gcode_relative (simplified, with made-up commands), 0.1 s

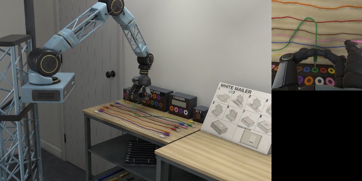R 564 448 77, -9 -14 -99, -71 70 -3, 0, tips 0 -14 159, 30 98 175, 0 6 161, -30 97 175. Base. Camera 548 -1797 757, -1 97 -26, 100 1 1

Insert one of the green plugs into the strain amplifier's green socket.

G91 G1 X5.4 Y4.7 Z-7.4
